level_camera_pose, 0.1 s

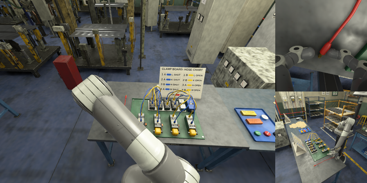R -162 899 454, 10 99 -2, 94 -9 32, 26, tips 0 -26 157, 30 125 157, 0 24 160, -30 123 159. Base. Head -13 45. Camera 904, 0 71 70, 100 0 0
R459725363510599498594491532026t500500500i500500500m500500500r500500500 B500500500 E500500

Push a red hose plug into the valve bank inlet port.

R454725366510599496598491517027t500499501m500499500r500503497
